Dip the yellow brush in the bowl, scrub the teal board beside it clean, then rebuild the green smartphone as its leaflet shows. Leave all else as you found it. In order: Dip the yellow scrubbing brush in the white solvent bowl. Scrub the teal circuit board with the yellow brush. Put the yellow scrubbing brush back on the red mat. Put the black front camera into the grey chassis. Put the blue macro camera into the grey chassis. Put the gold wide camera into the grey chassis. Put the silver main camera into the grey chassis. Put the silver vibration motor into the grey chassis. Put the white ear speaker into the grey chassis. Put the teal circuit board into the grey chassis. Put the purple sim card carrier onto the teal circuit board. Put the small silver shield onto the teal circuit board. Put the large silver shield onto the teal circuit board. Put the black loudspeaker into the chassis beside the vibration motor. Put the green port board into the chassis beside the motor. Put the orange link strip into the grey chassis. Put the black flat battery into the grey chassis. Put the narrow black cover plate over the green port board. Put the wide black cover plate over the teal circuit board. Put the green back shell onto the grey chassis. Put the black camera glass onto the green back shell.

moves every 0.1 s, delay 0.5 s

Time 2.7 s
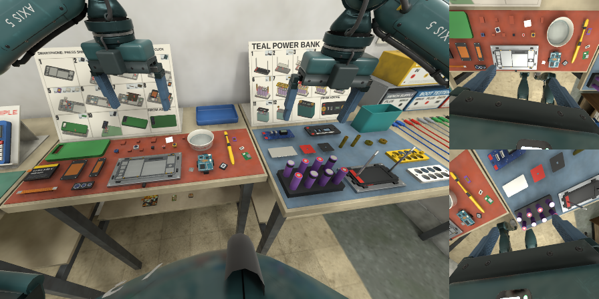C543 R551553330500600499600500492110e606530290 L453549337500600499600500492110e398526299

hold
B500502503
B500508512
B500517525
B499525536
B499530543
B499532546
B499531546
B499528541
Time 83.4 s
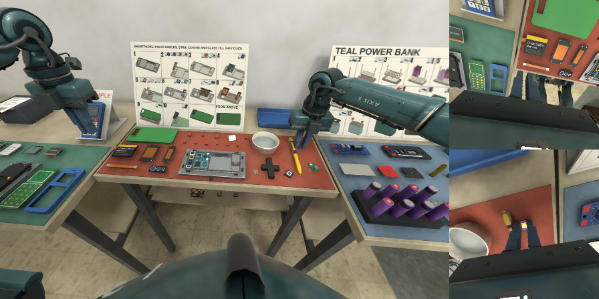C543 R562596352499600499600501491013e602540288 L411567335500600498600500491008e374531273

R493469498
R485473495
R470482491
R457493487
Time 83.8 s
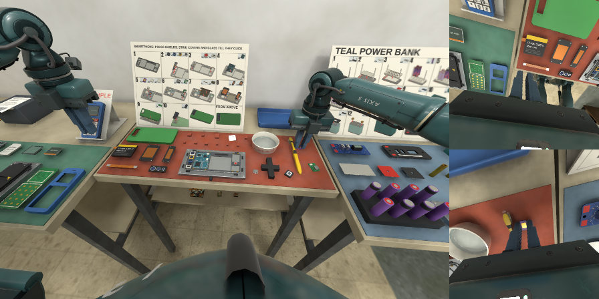C543 R562595352499600499600501491013e602540288 L411567335500600498600500491008e374531273

R450499485
R449500485
R449501485
R449500485
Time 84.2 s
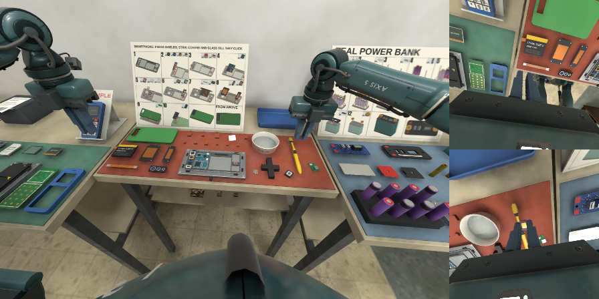C542 R557584355499600499600501493013e603535295 L413566337500600498600500493008e377530275

R449500485
R448500484
R449500484
R449500485
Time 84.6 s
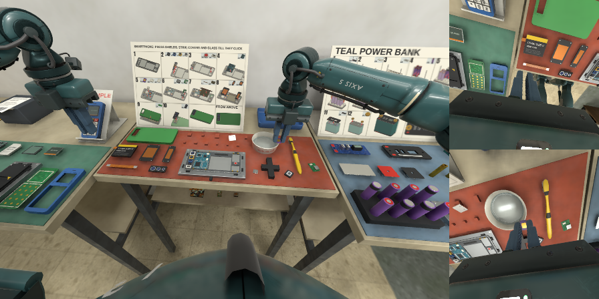C542 R536583348500600499600500493013e594535300 L413566337500600498600500493008e377530275

R449500485
R449500485
R453500486500499500500
R458501487
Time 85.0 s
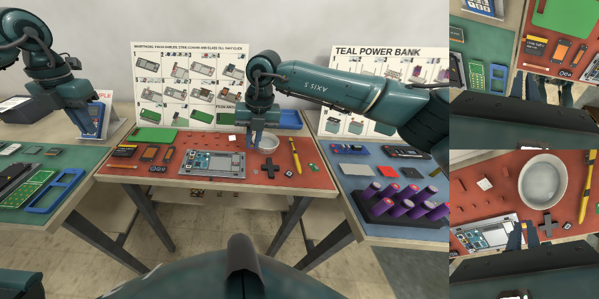C543 R513584337500600499600500491013e579535300 L411567335500600498600500491008e374531273

R470505491
R481511494
R492516498
R498517499
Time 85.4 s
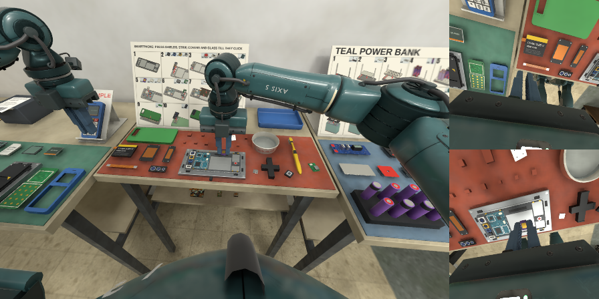C543 R493584331500600499600500491013e562534303 L411567335500600498600500491008e374531273

R500510500
R500504500
hold
hold
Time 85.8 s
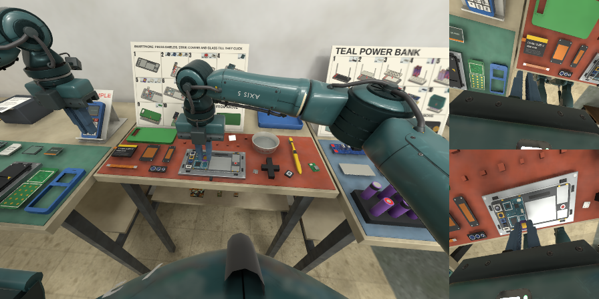C543 R484588328500600499600500492013e555536303 L411567335500600498600500491008e374531273

hold
hold
hold
R500502500
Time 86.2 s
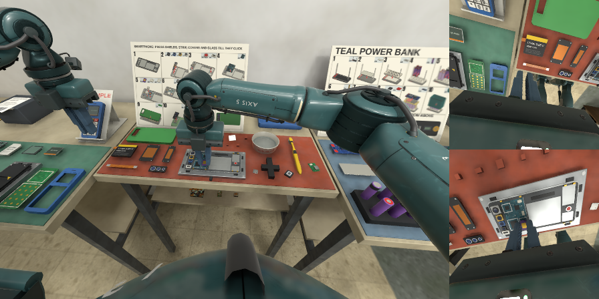C542 R486590332500600499600500493013e557537308 L413566337500600498600500493008e377530275

R500505500
R500505500
R500504500
hold
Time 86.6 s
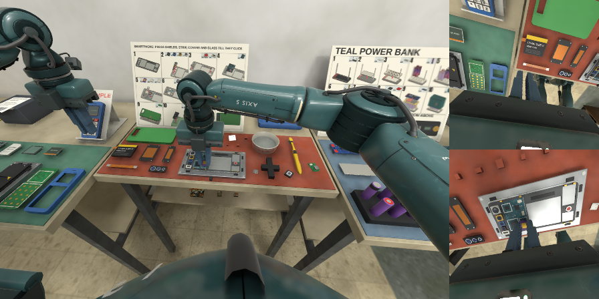C543 R484590328500600499600500492013e555537303 L411567335500600498600500491008e374531273

hold
hold
R500500501
R500501501
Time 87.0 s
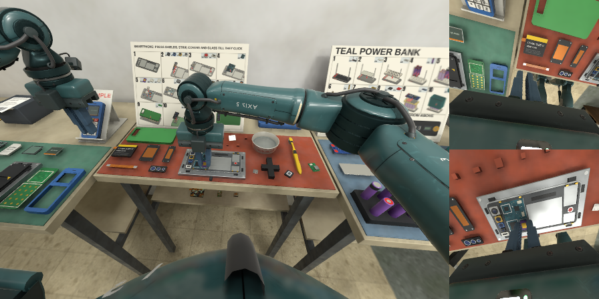C543 R484592328500600499600500492013e555538303 L411567335500600498600500491008e374531273

hold
hold
hold
hold
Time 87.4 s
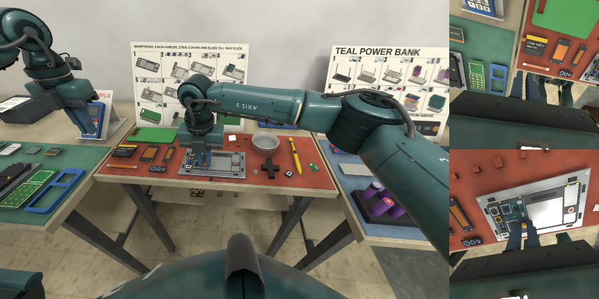C543 R484592328500600499600500492013e555538303 L411567335500600498600500491008e374531273

hold
hold
hold
R500501500500500500508
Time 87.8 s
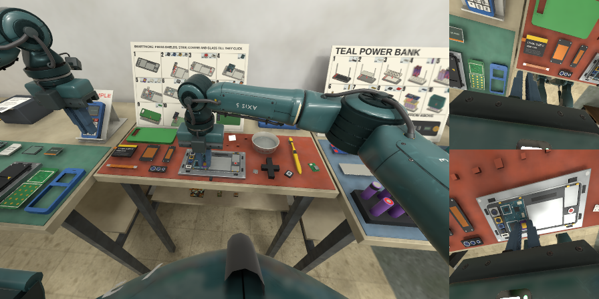C542 R486592332500600499600500493013e557538308 L413566337500600498600500493008e377530275

hold
hold
hold
hold
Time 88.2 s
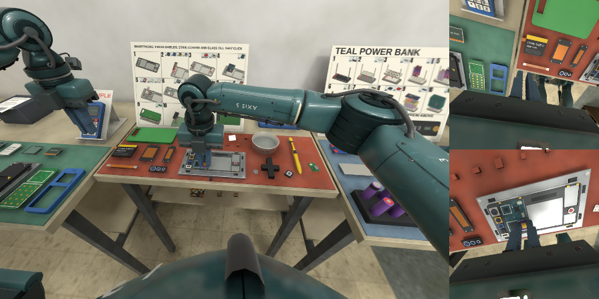C542 R486592332500600499600500493013e557538308 L413566337500600498600500493008e377530275

hold
R500488500 L514502499500501500517
R501476500 L529505497
R508469499 L543507496500502500500
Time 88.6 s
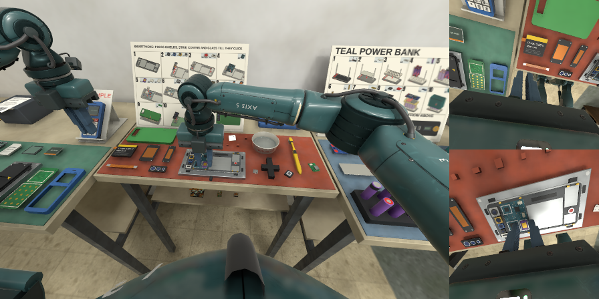C542 R486592332500600499600500493021e557538308 L413566337500600498600500493008e377530275

R519471498 L550509495501503500500
R534477497 L555510495e516494522
R546484496 L556510495500503499500
R552488496e550492491 L555509495500503499500
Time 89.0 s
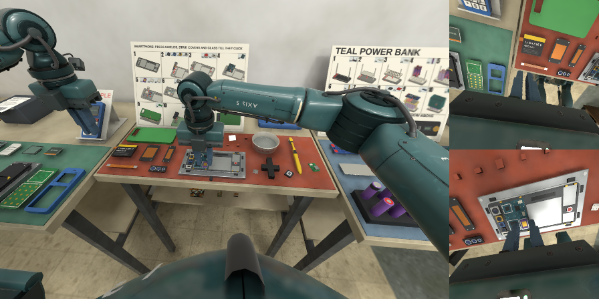C543 R484588328500600499600500492021e555536303 L416568334500600498599500490017e375531275

R554489496 L555510494500503499500
R554488495 L555510494500503500500
R554488495 L556510495500503500500
R553488495499500500500 L555510495500502500500
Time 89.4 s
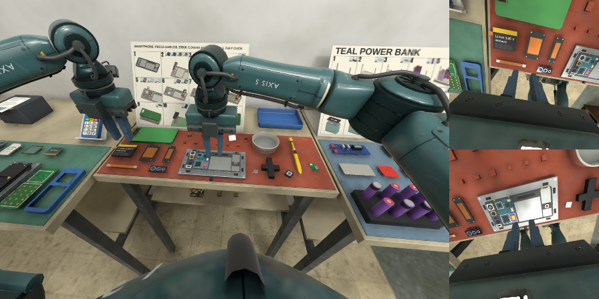C543 R496578327500600499600500492021e567532302 L438571332500600499599500486025e382529284

R553488495 L555510495500502499500e538497525
R553488495 L555509494500503499500
R553488495 L555509494500503499500
R554488495 L555510494500503499500
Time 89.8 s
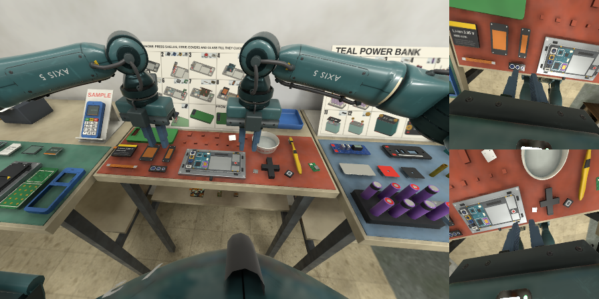C543 R519573325499600499600500492021e587529296 L461575330500600499598500482025e395528297

R554488495 L556510495500503499500
R553488495e529492468 L554510495501503500500
R553488495e527490466 L554510495501503500500
R553488495e523493468 L551509494
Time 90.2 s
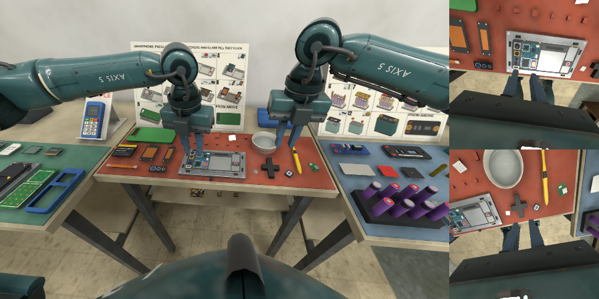C542 R543568328499600499600501493021e607529291 L486579331500600498598500480025e414528309

R552489495 L546509495500502499500
R543491497 L532512497
R532493497 L518515499
R517496499 L507511500
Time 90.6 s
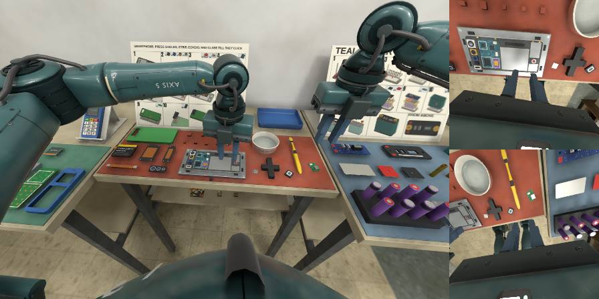C543 R563563321499600499600501492021e617527272 L506584325500600499597500474025e433529312

R506498500 L501504500500501500500
hold
R500500500
L500499500
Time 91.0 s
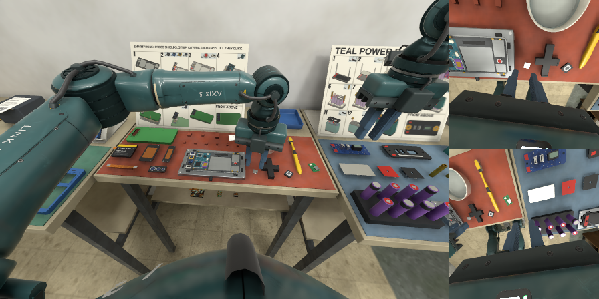C542 R583559325499600498600501494021e627527268 L523589328500600499597499474025e449532316

hold
hold
L500499500
hold
